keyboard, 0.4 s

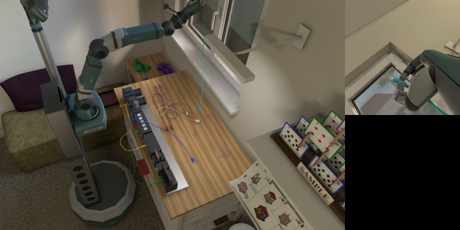R 170 600 1331, 46 -40 79, 70 -39 -60, 0, tips 18 34 107, 19 53 109, 6 45 63. Base. Camera 2351, 3 75 66, 100 -4 0

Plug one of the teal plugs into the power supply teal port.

> x1
